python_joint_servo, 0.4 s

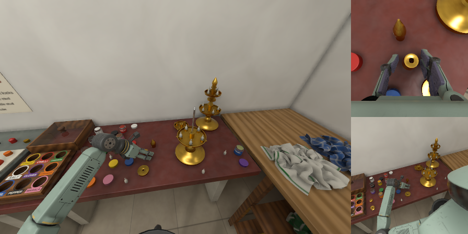R joints -74 70 80 120 87 75 17, 684 -29 28, 21 -57 -79, -88 -47 10, 54. Torso joints 600. Base. Camera 238 -32 566, 76 -29 -58, -36 -93 0
arm.servo_j([-1.289, 1.214, 1.399, 2.094, 1.513, 1.305, 0.299])
arm.gripper.move(0.054)
torso.move(0.600)
base.move(0.000, 0.000, 0.000)

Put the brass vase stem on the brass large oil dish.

arm.servo_j([-1.288, 1.214, 1.399, 2.094, 1.514, 1.304, 0.298])
arm.gripper.move(0.027)
